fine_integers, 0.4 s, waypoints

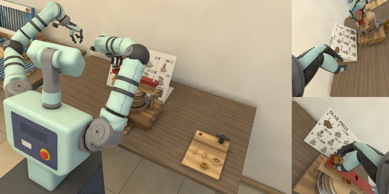R 549 22 1059, 1 0 -100, 100 -9 1, 21, tips 9 23 104, 24 54 105, 7 59 105. L 579 303 1119, -1 0 -100, -65 76 1, 6, tips 13 -26 104, 13 -53 105, 6 -36 62. Base. Camera -354 -600 1720, 71 34 -62, 47 -88 5
54869,2242,105901,23197,21107,130,2106,880,2252,10385,2353,5365,10508,688,5872,10540,57886,30347,111873,10850,-29402,-77,636,1316,-2573,10426,1275,-5299,10527,567,-3638,6243,0,0,0

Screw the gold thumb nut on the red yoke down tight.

54865,2213,105855,23320,20986,114,2410,879,2060,10408,2380,5597,10528,652,5992,10550,57885,30340,111874,10850,-29401,-89,682,1317,-2560,10426,1260,-5300,10524,562,-3628,6241,8,17,1
